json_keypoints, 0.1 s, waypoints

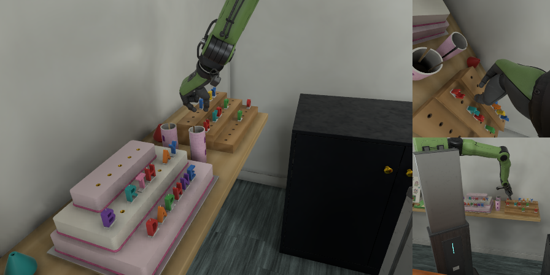R 137 -684 115, -31 -27 -91, 83 -54 -12, 11, tips 15 28 125, 15 65 126, 7 43 74, -10 40 66. Base. Camera 353 143 478, -24 -84 -48, -95 29 -4
{"arm": {"points": [173.7, -651.5, 224.0, 123.7, -675.9, 116.6, 149.4, -692.6, 112.9], "thumb": [14.9, 28.3, 124.8], "index": [15.4, 65.2, 125.6], "middle": [6.6, 43.1, 74.3], "ring": [-10.2, 40.3, 65.9]}, "base": [0.0, 0.0, 0.000]}

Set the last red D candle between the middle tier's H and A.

{"arm": {"points": [128.5, -701.0, 234.5, 88.7, -705.5, 120.4, 112.7, -723.1, 116.7], "thumb": [14.9, 28.2, 124.8], "index": [15.1, 65.3, 125.6], "middle": [6.5, 43.2, 73.7], "ring": [-10.2, 39.9, 65.4]}, "base": [0.0, 0.0, -0.001]}
